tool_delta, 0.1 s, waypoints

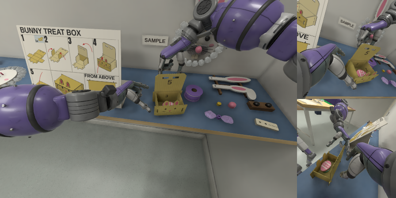R 85 273 362, 2 97 -24, -100 0 -7, 30, tips 15 16 125, 15 78 126, 6 43 75, -10 40 66. L -5 322 292, 82 58 6, 7 0 -100, 72, tips 15 12 123, 16 -106 124, 6 -44 74, -10 -40 66. Base. Head 1 49. Camera 399, 0 75 66, 100 0 0

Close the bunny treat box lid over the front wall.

R500500499499500499501t500500500i501499500m500500499r500500500 L495501528500500500499t500500500i500500500m500500500r500501500 B500500500 E496499
